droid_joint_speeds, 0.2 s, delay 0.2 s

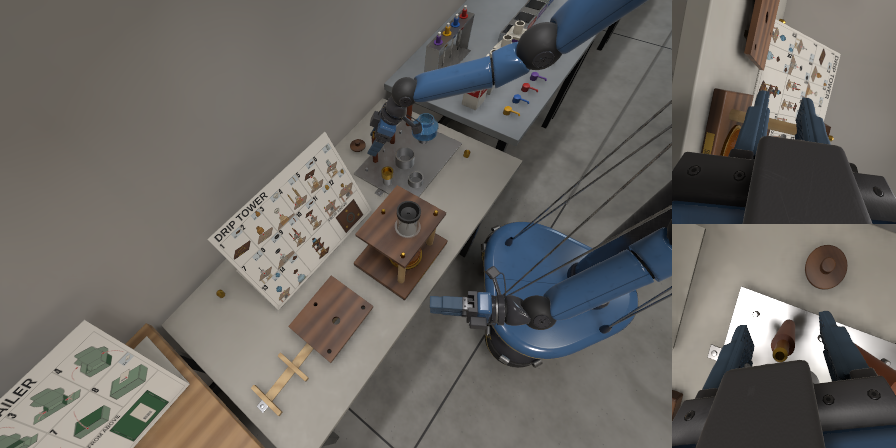R joints -2 34 40 -1 -50 3, 699 -201 90, 41 0 -91, -1 -100 0, 67. L joints 27 -10 67 129 -36 -49, 498 315 100, 99 0 -13, 13 0 99, 30. Torso joints 763. Base. Camera 587 598 988, 18 -47 -86, -98 -15 -12

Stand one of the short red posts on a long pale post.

[0.00, -0.01, 0.01, 0.00, 0.00, 0.00, 0.71, 0.00, 0.00, 0.00, 0.00, 0.00, 0.00, 0.68, 0.000, 0.000, 0.000, 0.00]
